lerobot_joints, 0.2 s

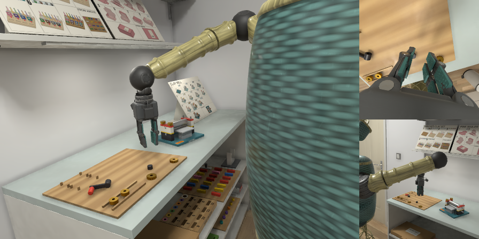R joints 114 23 64 110 -74 -69 95, 645 41 111, 1 -1 -100, -26 -97 0, 31. Torso joints 621. Base. Camera -102 480 395, 76 -60 -24, -63 -77 -7
{"j1.pos": 113.6, "j2.pos": 22.9, "j3.pos": 64.3, "j4.pos": 110.4, "j5.pos": -74.4, "j6.pos": -68.6, "j7.pos": 94.5, "grip.pos": 27, "t1.pos": 620.8, "forward.pos": 0.0, "left.pos": 0.0, "turn_left.pos": 0.0}

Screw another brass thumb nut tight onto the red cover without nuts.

{"j1.pos": 112.3, "j2.pos": 19.1, "j3.pos": 66.3, "j4.pos": 111.4, "j5.pos": -74.9, "j6.pos": -68.3, "j7.pos": 85.3, "grip.pos": 27, "t1.pos": 621.2, "forward.pos": 0.0, "left.pos": 0.0, "turn_left.pos": 0.0}
